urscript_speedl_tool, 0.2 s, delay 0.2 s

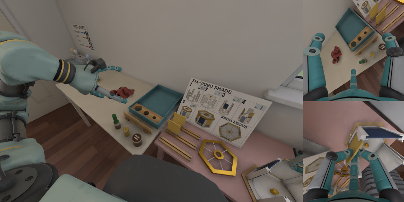R 576 464 128, 0 100 -1, -61 -1 -79, 0, tips 0 -9 146, 5 5 145, -4 4 146. L -153 234 342, 50 68 53, 62 15 -77, 142, tips 0 82 147, 71 -41 147, -71 -41 147. Base. Camera 607, 0 66 75, 100 0 0

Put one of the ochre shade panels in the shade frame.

speedl(in_tool([0.003, -0.002, 0.004, 0.00, 0.00, 0.00]), a=5) # right
rq_move(176) # right
set_thumb([0.000, 0.000, 0.000]) # right
set_index([0.000, 0.000, 0.000]) # right
set_middle([0.000, 0.000, 0.000]) # right
speedl(in_tool([0.000, 0.000, 0.000, 0.00, 0.00, 0.00]), a=5) # left
rq_move(0) # left
set_thumb([0.000, 0.000, 0.000]) # left
set_index([0.000, 0.000, 0.000]) # left
set_middle([0.000, 0.000, 0.000]) # left
set_base([0.000, 0.000, 0.00])
